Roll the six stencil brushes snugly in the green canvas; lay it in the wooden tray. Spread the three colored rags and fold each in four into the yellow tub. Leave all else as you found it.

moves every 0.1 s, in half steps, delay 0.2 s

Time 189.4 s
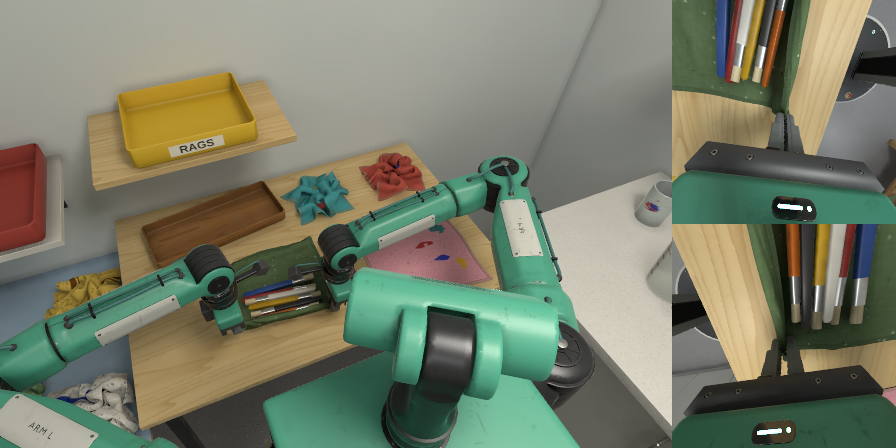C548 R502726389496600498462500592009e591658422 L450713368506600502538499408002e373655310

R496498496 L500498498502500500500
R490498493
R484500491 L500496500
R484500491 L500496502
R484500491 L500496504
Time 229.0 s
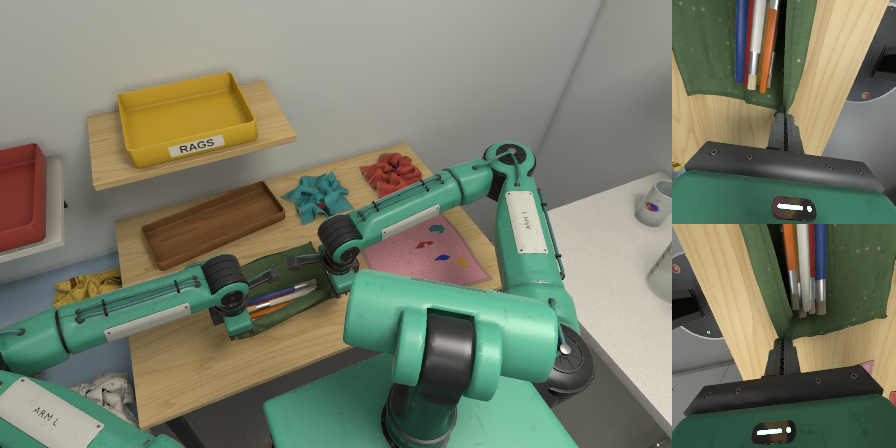C548 R503715391495599510462489592002e590648421 L452714369496599511538512408002e375647314

hold
hold
R504502494502500502500 L504502492502502498500
R507508488504500502500 L507508486504502498500
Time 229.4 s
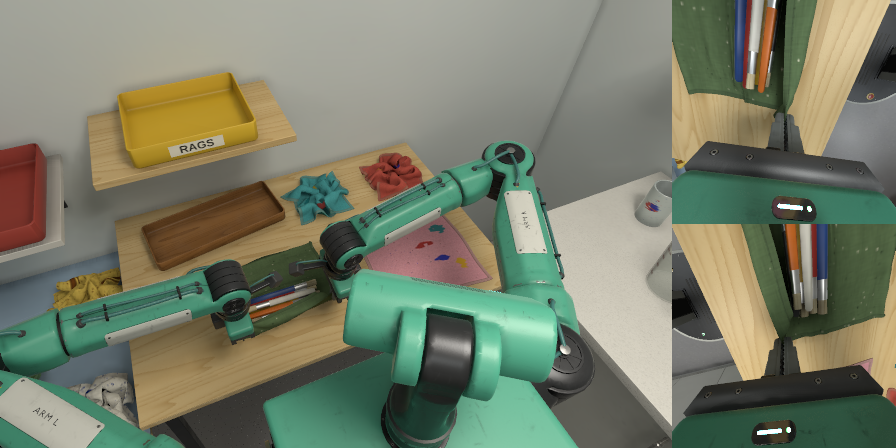C548 R503715390494599513462486592002e590648421 L452715368494599513538514409002e376647314

R511516479506500502500 L509514480506502496500
R511520477 L511516477508502494500
R511524479504500500500 L509520480508502492500
R511526481 L509524482506502492500
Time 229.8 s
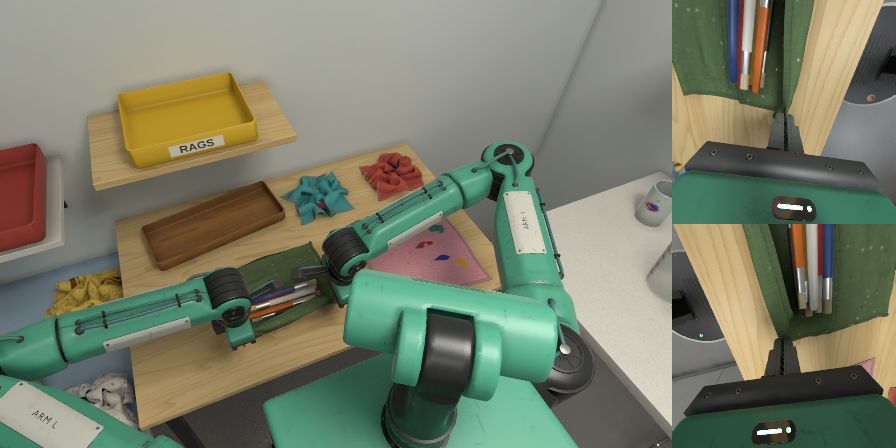C548 R504717388493599515462483591002e590649421 L453717366496599516537516409002e374649312

R509526486 L507524484504502492500
R505524490 L505524488504500492500
R504520494 L506518492504500494500
R504514494 L504512494502502496500
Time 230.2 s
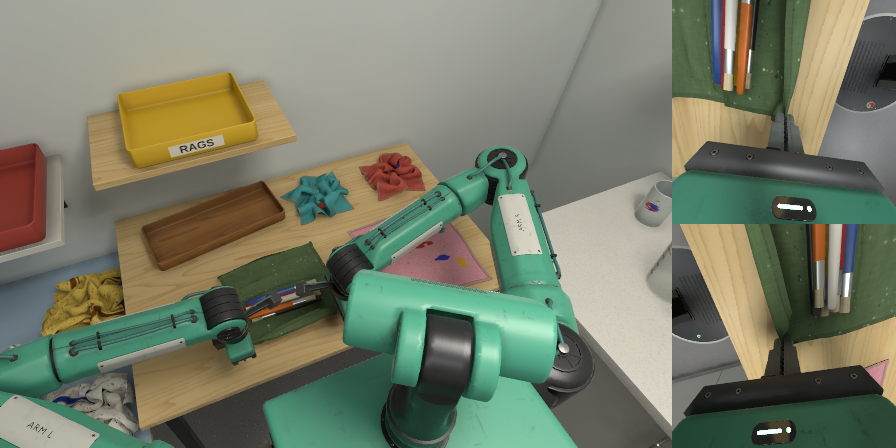C548 R506723384494598517462482591002e588652422 L454722362503598520537518409002e372654307

L502506498
R502502498
L502498498
hold
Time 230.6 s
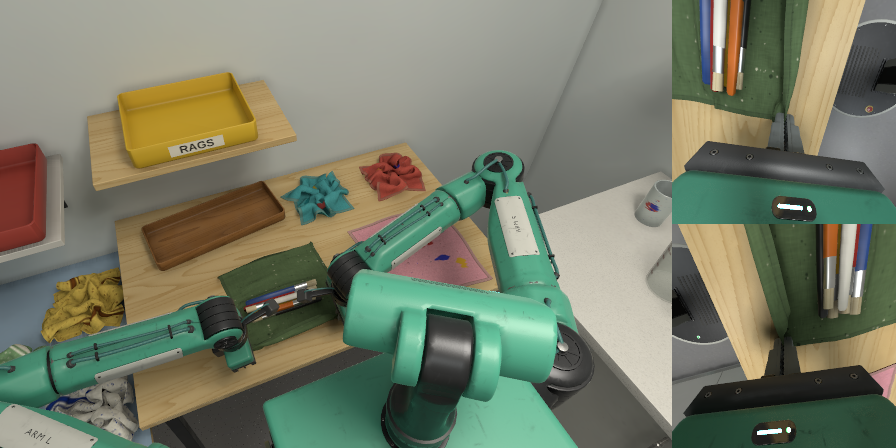C548 R507726383493598517462482591002e588654422 L455725361506598521537517409002e371657305

R502498500500500500527
hold
hold
hold
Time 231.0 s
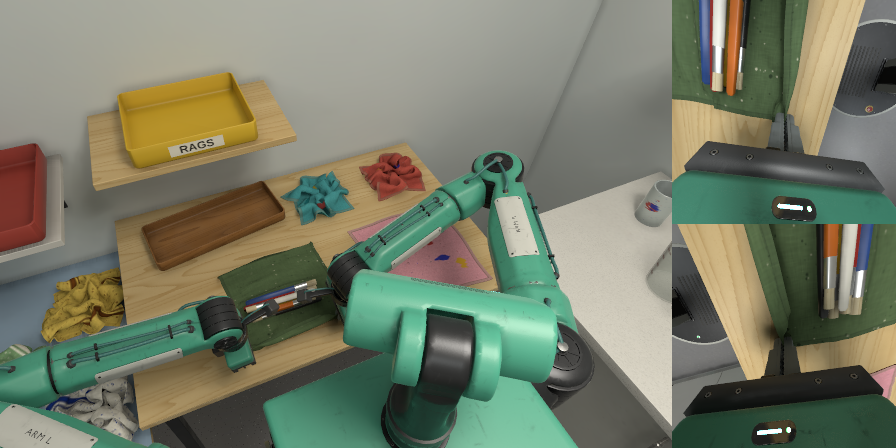C548 R507727384494598517462482591004e588654422 L455725361506598521537517409002e371657305

R502494498
R502476494498500500500
R500456494494500500500
R482444507492500498500e498466498
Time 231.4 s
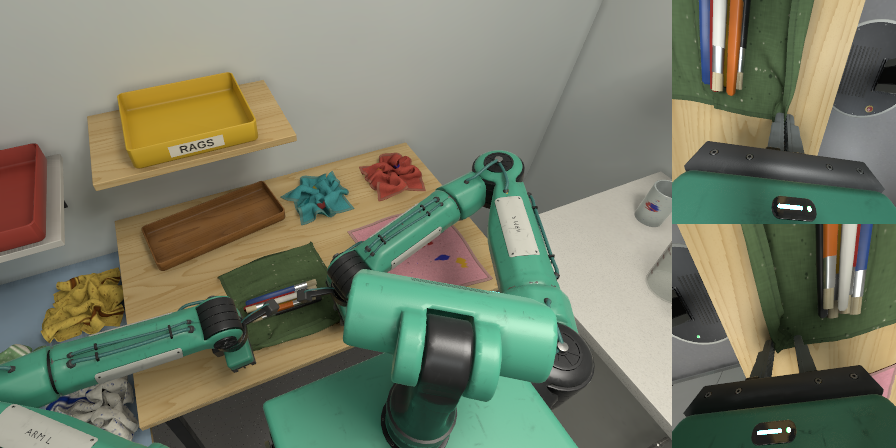C548 R507726384494598517462482591029e588654422 L455725361506598521537517409002e371657305

R459442522490500495500
R434460533488500495500
R416482540488500495500
R408496543490500496500
